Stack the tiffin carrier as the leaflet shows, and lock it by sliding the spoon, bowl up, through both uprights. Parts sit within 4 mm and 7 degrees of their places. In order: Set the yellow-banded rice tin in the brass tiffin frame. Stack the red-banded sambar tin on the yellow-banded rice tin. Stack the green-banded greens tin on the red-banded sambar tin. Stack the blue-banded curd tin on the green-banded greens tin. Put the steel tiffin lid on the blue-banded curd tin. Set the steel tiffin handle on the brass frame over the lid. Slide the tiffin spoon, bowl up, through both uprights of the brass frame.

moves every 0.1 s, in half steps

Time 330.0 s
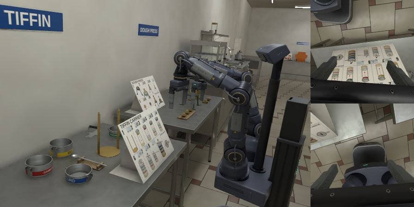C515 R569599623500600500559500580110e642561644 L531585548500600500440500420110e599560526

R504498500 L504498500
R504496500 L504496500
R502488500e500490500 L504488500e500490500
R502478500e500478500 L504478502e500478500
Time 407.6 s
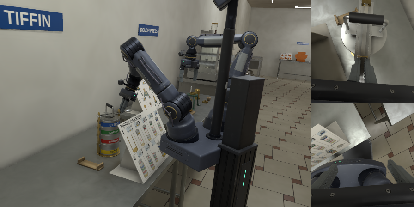C515 R552567624500600500576500565110e630502616 L455614599467590473436500577008e473521547

hold
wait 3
L503498501
hold
hold
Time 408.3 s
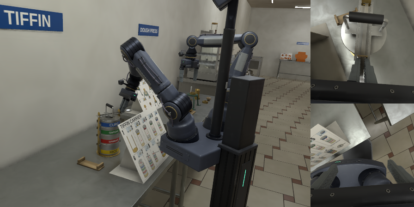C515 R552567624500600500576500565110e630502616 L456614599467590473436500577008e473521548

hold
L501500497500500500540
L501500497500500500540
L501498497500500500540
L502498499500500500540
L502498499500500500540
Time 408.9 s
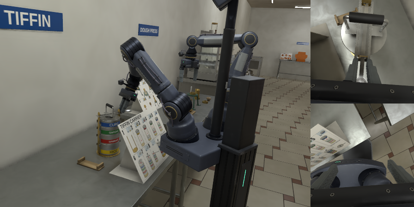C515 R552567624500600500576500565110e630502616 L456614599467590473436500577025e473521548

L502498499500500500527
hold
hold
hold
hold
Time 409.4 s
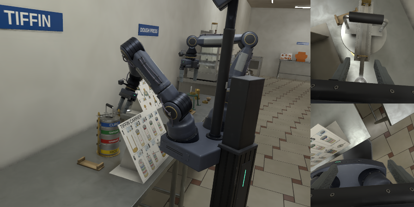C515 R552567624500600500576500565110e630502616 L456614599467590473436500577052e473521548

L509500503
L521500514
L533502525
L539504530
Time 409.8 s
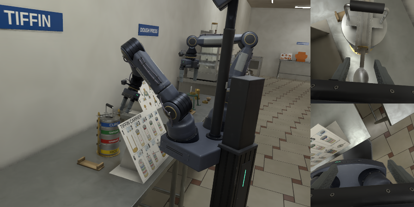C515 R552567624500600500576500565110e630502616 L460614603467590473437500577052e473521551

L536508527
L530508522500498500500
L521506514
L511502507500500500500
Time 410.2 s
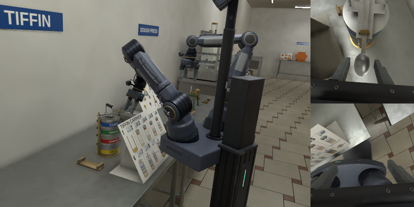C515 R552567624500600500576500565110e630502616 L466616607467590472436500577052e474523557

hold
hold
L501498497500500500460
L501498497500500500460
L501498497500500500460
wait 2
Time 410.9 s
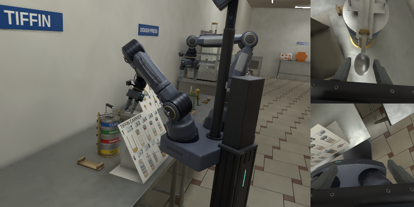C515 R552567624500600500576500565110e630503616 L466616607467590472436500577041e474523557

L502500499500500500460
hold
hold
L499498498
L494498494
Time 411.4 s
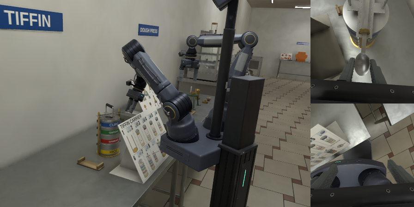C515 R552567624500600500576500565110e630503616 L466616607467590472436501577032e474523557

L490498487
L486498483
L485498484
L485500486
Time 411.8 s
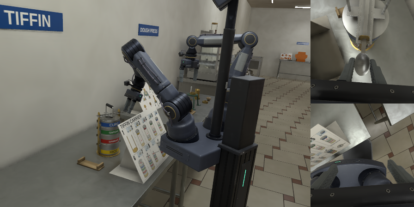C515 R552567624500600500576500565110e630503616 L463616605467590472436500577032e473523554

L488500489
L494498494
L499498496
hold
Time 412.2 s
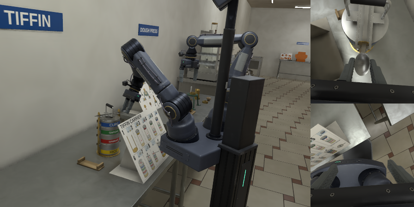C515 R552567624500600500576500565110e630503616 L461616603467590472436501577032e473522553

hold
L501498497500500500523
hold
hold
hold
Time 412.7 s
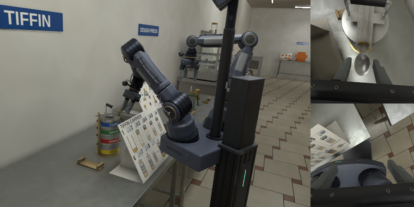C515 R552567624500600500576500565110e630503616 L461616603467590472436501577054e473522553

hold
L502500499
L502492499e497502497
L502476499e501496489
L502458499
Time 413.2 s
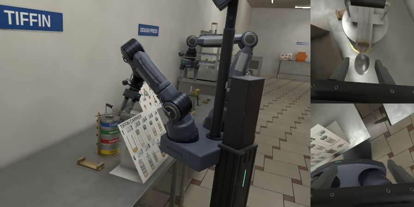C515 R552567624500600500576500565110e630503616 L461614603467590472436501577055e473522552

L505442503
L516434512
L533426525
L545432536
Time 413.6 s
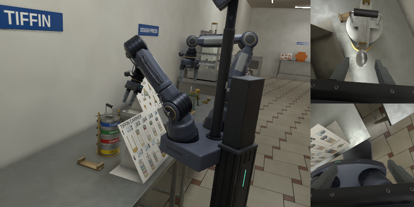C515 R552567624500600500576500565110e630503616 L464600606467590472436500577055e477518550

L552444540
L549460535
L535476525
L521486514
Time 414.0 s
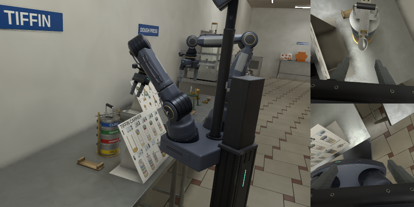C515 R552567624500600500576500565110e630503616 L474591614467590472436500577055e481517556

hold
hold
hold
hold
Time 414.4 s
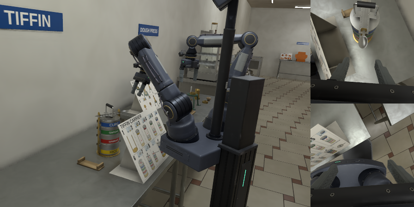C515 R552567624500600500576500565110e630503616 L475591615467590472436501577055e481517557

hold
hold
hold
hold
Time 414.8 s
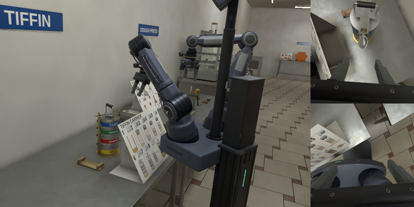C515 R552567624500600500576500565110e630503616 L474591615467590472436501577055e481517557

hold
hold
hold
hold
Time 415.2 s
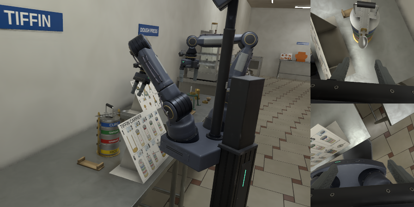C515 R552567624500600500576500565110e630503616 L474591615467590472436501577055e481517557

done
